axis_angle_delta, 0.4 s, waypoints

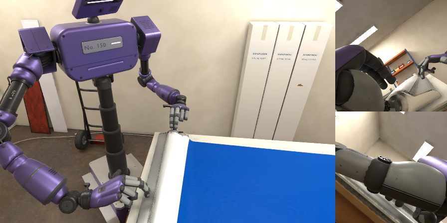R 800 -181 907, 44 69 -57, 23 53 82, 73, tips 210 24 97, 36 124 219, 3 122 213, -16 59 116, -28 52 140. L 487 273 956, 58 -59 -57, -42 38 -82, 52, tips 25 -65 217, 37 -143 220, 7 -144 219, -18 -75 98, -38 -74 89. Camera 1471 -507 1840, -69 51 -51, 60 80 -1

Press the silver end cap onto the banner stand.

right position: -0.5 0.2 -2.5; rotation: -0.71 0.70 0.11 3.7; gripper: 5.8; thumb: 0.0 0.0 0.0; index: 0.2 -1.3 -0.2; middle: 0.2 -1.5 -0.3; ring: 0.0 -0.2 0.3; little: 0.6 0.3 -0.3
left position: -0.2 0.3 -0.2; rotation: -0.83 -0.55 -0.10 0.3; gripper: 4.9; thumb: 0.1 -0.3 -0.1; index: 0.0 0.0 0.0; middle: 0.0 0.0 0.0; ring: 0.0 0.0 -0.1; little: 0.1 0.0 0.0
